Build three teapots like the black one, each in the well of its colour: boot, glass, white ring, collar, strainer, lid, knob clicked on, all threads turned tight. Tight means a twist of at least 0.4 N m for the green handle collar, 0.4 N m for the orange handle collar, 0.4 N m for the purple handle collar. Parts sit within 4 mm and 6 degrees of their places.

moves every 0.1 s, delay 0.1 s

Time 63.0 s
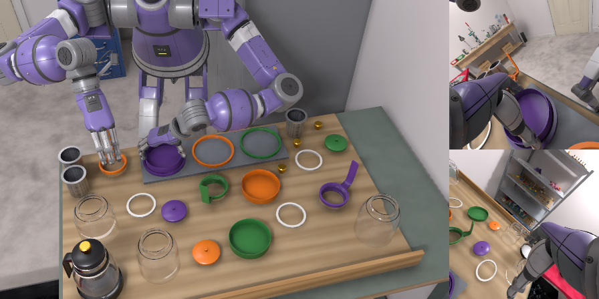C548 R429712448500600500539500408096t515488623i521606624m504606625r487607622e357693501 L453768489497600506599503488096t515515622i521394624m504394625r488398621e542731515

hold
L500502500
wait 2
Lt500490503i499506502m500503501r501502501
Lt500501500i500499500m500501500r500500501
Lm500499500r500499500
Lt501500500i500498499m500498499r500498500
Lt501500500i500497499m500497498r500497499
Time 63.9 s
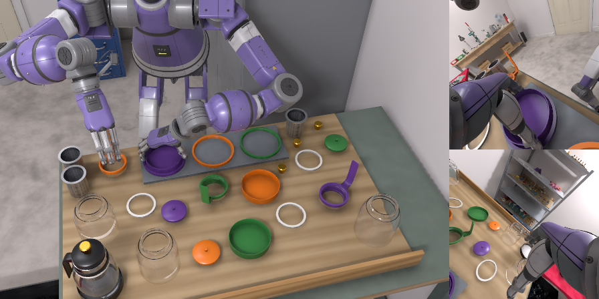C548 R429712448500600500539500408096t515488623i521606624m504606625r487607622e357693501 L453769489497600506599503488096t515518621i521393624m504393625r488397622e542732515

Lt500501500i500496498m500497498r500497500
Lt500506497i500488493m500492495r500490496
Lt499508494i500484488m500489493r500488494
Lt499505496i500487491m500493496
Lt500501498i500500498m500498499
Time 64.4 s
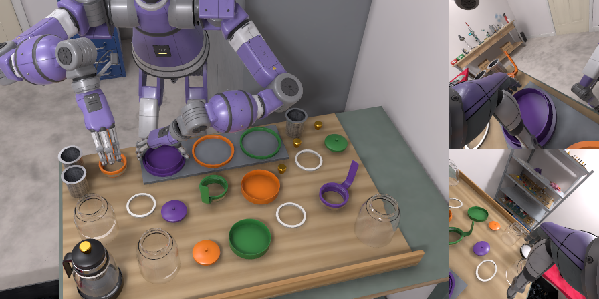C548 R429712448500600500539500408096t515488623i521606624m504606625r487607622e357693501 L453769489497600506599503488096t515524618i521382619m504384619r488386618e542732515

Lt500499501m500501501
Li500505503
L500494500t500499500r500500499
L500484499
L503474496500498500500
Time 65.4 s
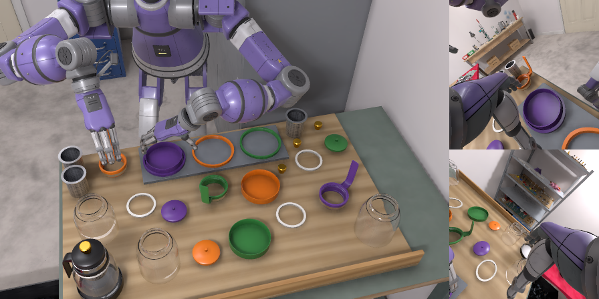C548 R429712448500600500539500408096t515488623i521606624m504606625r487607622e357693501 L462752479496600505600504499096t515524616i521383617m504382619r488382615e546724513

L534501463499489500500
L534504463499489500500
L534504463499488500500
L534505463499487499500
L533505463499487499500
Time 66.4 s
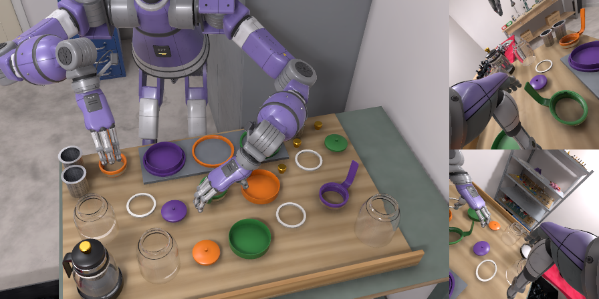C548 R429712448500600500539500408096t515488623i521606624m504606625r487607622e357693501 L499756438496600501590503543096t515524616i521383617m504382619r488382615e550719514

L532505464499490499500
L530508466499491499500
L525512472498492499500
L515516483499495499500
L508515491
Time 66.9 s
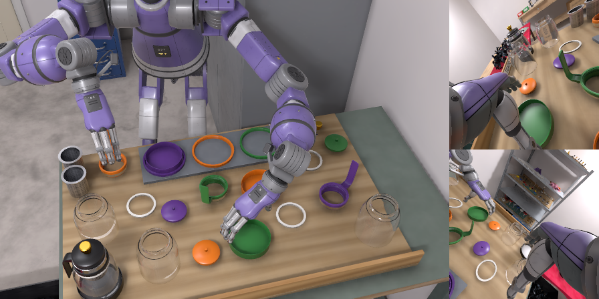C548 R429712448500600500539500408096t515488623i521606624m504606625r487607622e357693501 L515760421496600499582504558096t515524616i521383617m504382619r488382615e543717506

L502507496499499499500
L500501499
hold
hold
L500512501e500501500
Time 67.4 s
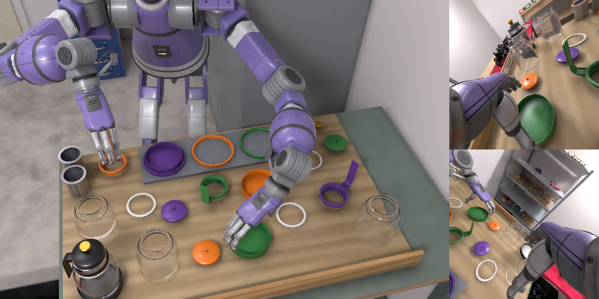C548 R429712448500600500539500408096t515488623i521606624m504606625r487607622e357693501 L516763419497600498581503559096t515524616i521383617m504382619r488382615e541717505

L500522501
L500522500
L499517500
L499509500
hold
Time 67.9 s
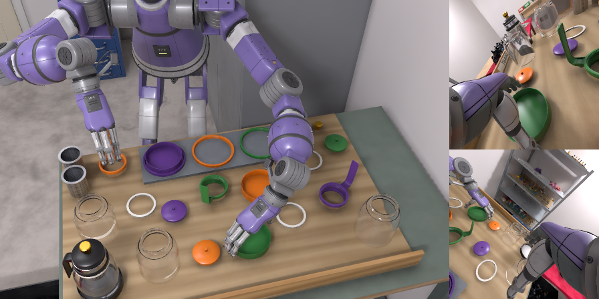C548 R429712448500600500539500408096t515488623i521606624m504606625r487607622e357693501 L516772420497600498581503559096t515524616i521383617m504382619r488382615e539720505

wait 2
Lt500495503i500504503m500505503r500504503
hold
Li500505503m500505503r500504503
Li500506503m500505503r500504503
Lt500499501i500505503m500505503r500505503
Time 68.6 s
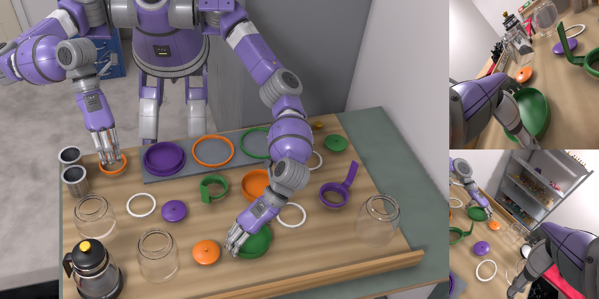C548 R429712448500600500539500408096t515488623i521606624m504606625r487607622e357693501 L516773420497600498581503559096t515519619i521388620m504387622r488386618e539720505

Lt500499501i500504503m500505503r500505503
Lt500495503i500505503m500505502r500506502
Lt500494503i500506503m500506501r500506501
Lt500495502i500503501m500502500r500506500
Lt500488503i499507502m500503500r500504500
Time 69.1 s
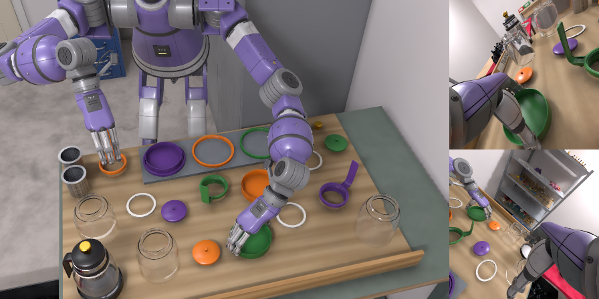C548 R429712448500600500539500408096t515488623i521606624m504606625r487607622e357693501 L516772420497600498581503559096t515518621i521393624m504394625r488395622e539720505

Lt501480504i499510503m500505501
Lt501477504i499512503m500506501r500504501
L500496500500501500500t500479504m500507501
L500485500t499481503i499513504r500505501
L501472506500503500500t498481503m501508501
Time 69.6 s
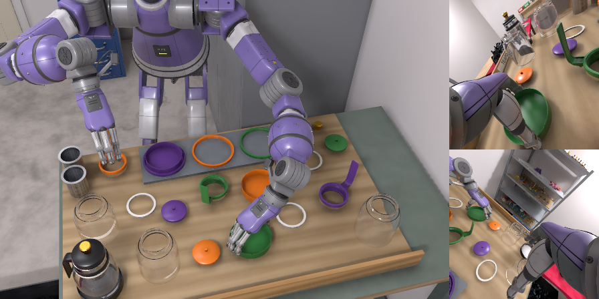C548 R429712448500600500539500408096t515488623i521606624m504606625r487607622e357693501 L516772420497600498581503558096t516514622i521393624m503393625r487397621e539720505

L503464516500507500500
L504466529500511500500t497482503i500514504r501505501
L506477541500514500500
L507490548501517501500t496483503m501509501e529497530
L507497551501518501500
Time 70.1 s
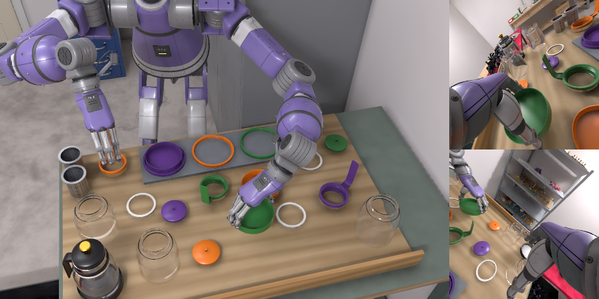C548 R429712448500600500540500408096t515488623i521606624m504606625r487607622e357693501 L518756432498600498589503545096t516513622i522393624m504393625r487397621e550716513

L507501552501519501500
L507502551501520501500
L508503553501521500500
L508503552501520500500
L507503552501520501500
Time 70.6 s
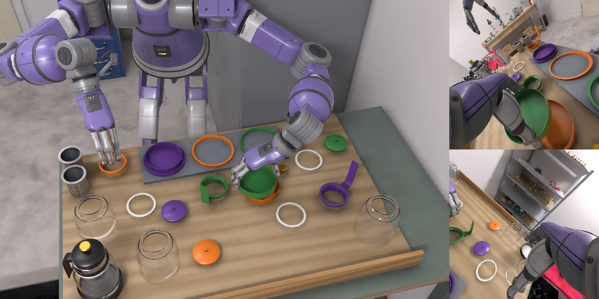C548 R429712448500600500539500408096t515488623i521606624m504606625r487607622e357693501 L522756460497600499599503510096t515514622i522394624m504393625r487397621e563714530

L507503553501520501500
L508503552500520501500e515476530
L508503552501519500500t496484502r502506501
L507504551501517500500
L506507549501516501500
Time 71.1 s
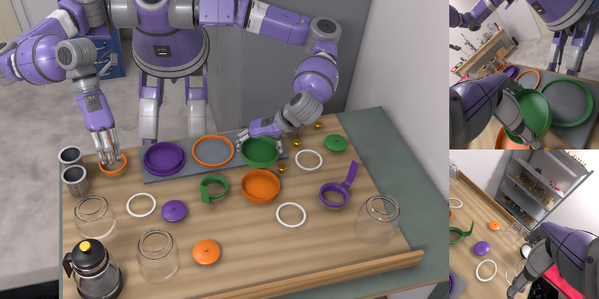C548 R429712448500600500539500408096t515488623i521606624m504606625r487607622e357693501 L526757485497600500597503477096t515514622i522394624m504393625r487397621e571703547

L506511540501512501500
L504516527501508501500
L502514513500505500500
L501507504
hold
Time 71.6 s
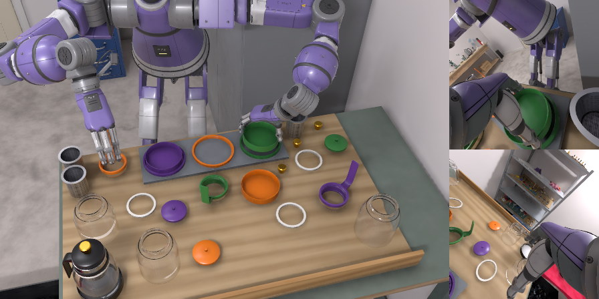C548 R429712448500600500539500408096t515488623i521606624m504606625r487607622e357693501 L528764506497600501589503455096t515513622i522393624m504393625r488396621e574692555

L500500500t497486502i498513503m500510501r501507502
hold
L499502500502500499500
L498505499503500498500
L498507499502500498500
